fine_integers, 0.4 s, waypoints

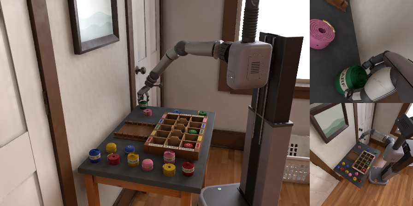R 516 -463 42, 0 0 -100, 93 35 0, 27, tips 13 12 105, 13 67 106, 5 36 61, -9 34 53. Base. Camera 659 1192 679, -12 -92 -36, -99 14 -2
51562,-46321,4235,-17841,-25853,19,2745,1275,1192,10461,1265,6748,10552,527,3648,6056,-855,3414,5319,0,0,0

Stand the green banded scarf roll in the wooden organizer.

51591,-46283,5910,-17840,-25855,18,1166,1375,2992,10161,1465,4948,10252,527,3647,5662,-855,3414,5119,-11,11,-1
